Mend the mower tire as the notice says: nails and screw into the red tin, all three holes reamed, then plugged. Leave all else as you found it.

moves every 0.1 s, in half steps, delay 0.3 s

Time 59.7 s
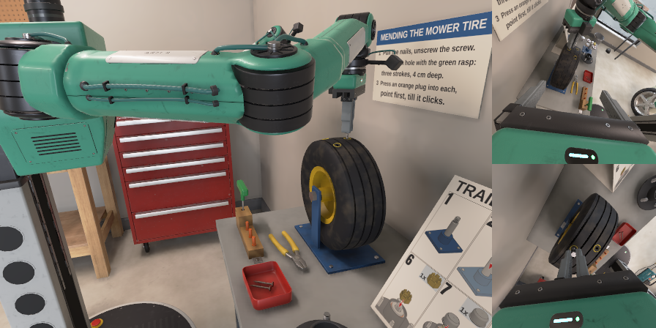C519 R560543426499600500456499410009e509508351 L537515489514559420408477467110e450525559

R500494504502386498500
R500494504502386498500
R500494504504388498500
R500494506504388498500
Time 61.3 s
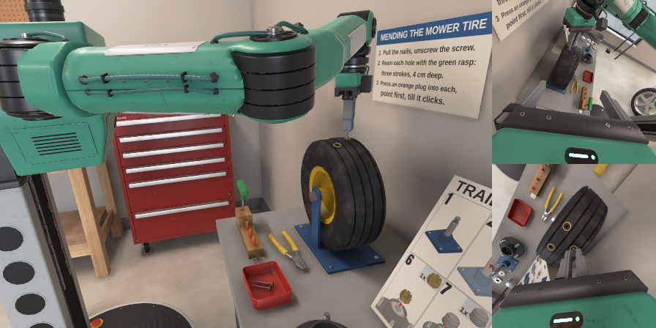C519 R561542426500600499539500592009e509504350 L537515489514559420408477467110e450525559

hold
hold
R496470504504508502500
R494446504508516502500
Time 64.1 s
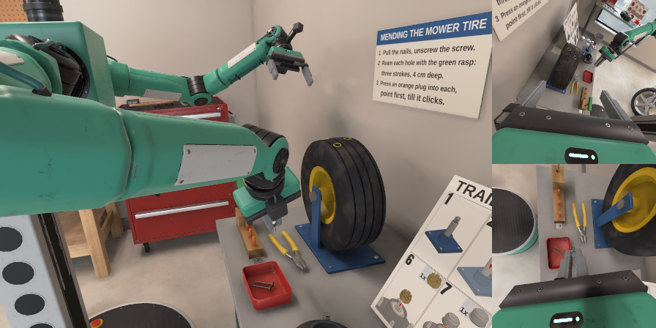C519 R511582384514586550592470527009e451505286 L537515489514559420408477467110e450524559

R498528500
R498508500500504500500
hold
hold
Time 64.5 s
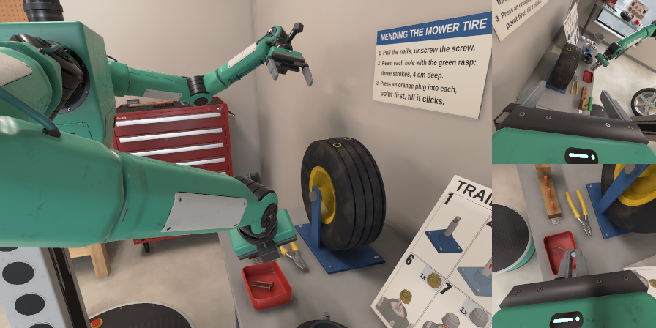C519 R510597382521582553596471507009e451508286 L537515489514559420408477467110e450524559

R498524502
R498552500
R498562500e525526514
R498550498
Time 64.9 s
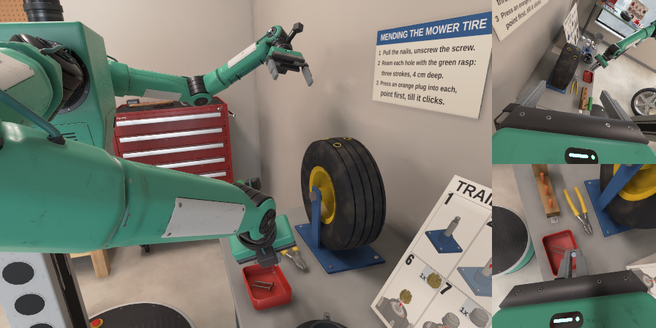C519 R510598381522582553596472505009e451508286 L537515489514559420408477467110e450524559

R498526500
R496510500
hold
hold
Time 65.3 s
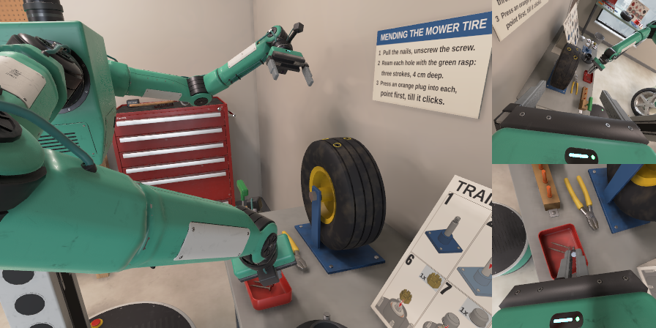C519 R510609381521582553596472505009e455512288 L537515489514559420408477467110e450524559

R498498502502500500535
hold
hold
hold
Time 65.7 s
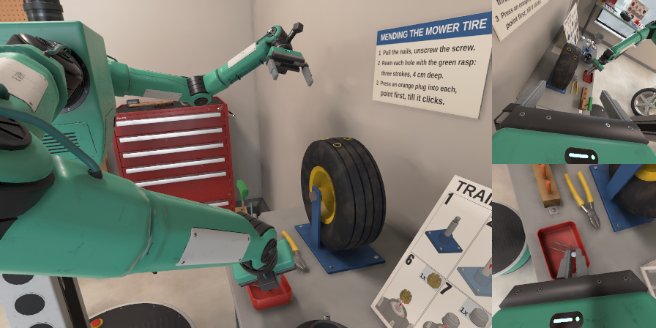C519 R510611381521582553596472505009e455513288 L537515489514559420408477467110e450524559

R498492502498500500500
R496466500494500502500
R496436502490500503500
R491414515484498505500
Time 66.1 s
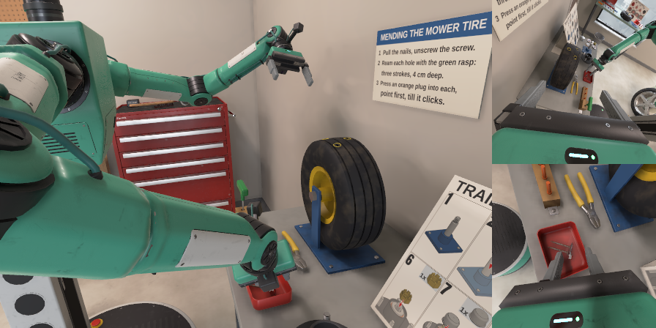C519 R510611381521582554596472505044e455513288 L537515489514559420408477467110e450524559

R486408535480496507500
R480418561477496509500
R477434583477496509500
R474452597480496507500e590546560
